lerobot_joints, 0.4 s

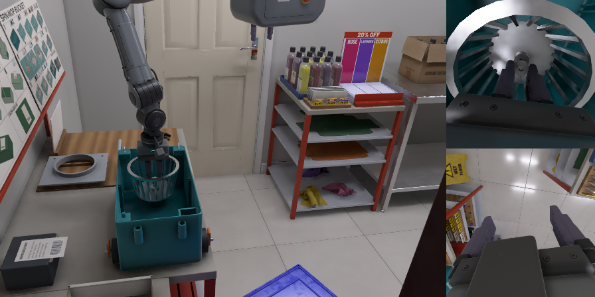R joints 101 49 -118 95 -70 6 135, 502 -329 343, 0 0 -100, 0 -100 0, 94. L joints -35 84 -87 96 33 -10 65, -146 542 112, 0 0 -100, 32 95 0, 23. Torso joints 708. Base. Camera -1148 916 795, 74 -47 -48, -51 -86 4
{"right_j1.pos": 101.2, "right_j2.pos": 49.0, "right_j3.pos": -118.2, "right_j4.pos": 95.3, "right_j5.pos": -69.8, "right_j6.pos": 5.5, "right_j7.pos": 135.5, "right_grip.pos": 100, "left_j1.pos": -35.4, "left_j2.pos": 84.4, "left_j3.pos": -86.7, "left_j4.pos": 95.9, "left_j5.pos": 32.5, "left_j6.pos": -9.6, "left_j7.pos": 64.9, "left_grip.pos": 25, "t1.pos": 708.5, "forward.pos": 0.0, "left.pos": 0.0, "turn_left.pos": 0.0}

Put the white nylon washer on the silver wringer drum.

{"right_j1.pos": 101.2, "right_j2.pos": 49.0, "right_j3.pos": -118.2, "right_j4.pos": 95.3, "right_j5.pos": -69.8, "right_j6.pos": 5.5, "right_j7.pos": 135.5, "right_grip.pos": 100, "left_j1.pos": -35.0, "left_j2.pos": 83.3, "left_j3.pos": -86.4, "left_j4.pos": 94.6, "left_j5.pos": 31.7, "left_j6.pos": -9.4, "left_j7.pos": 65.1, "left_grip.pos": 14, "t1.pos": 708.5, "forward.pos": 0.1, "left.pos": -0.1, "turn_left.pos": 0.0}
